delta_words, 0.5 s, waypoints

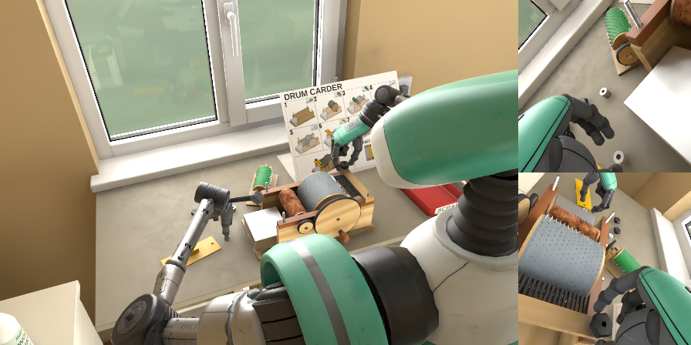R 211 670 933, 1 100 0, -100 1 -6, 14, tips 5 26 124, 25 67 126, 7 45 71, -10 41 64, -22 41 57. L -128 759 785, -2 100 -1, 5 -1 -100, 30, tips 15 -25 124, 23 -69 125, 6 -69 125, -10 -40 66, -21 -39 60. Base. Camera 1655, -3 59 80, 100 5 0

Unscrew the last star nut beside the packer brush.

R right 0 open 1t510501499i491499499m500500499r500500499l500500500 L right 0 close 1t500500500i500500500m500500500r500500500l500500500 B500500500
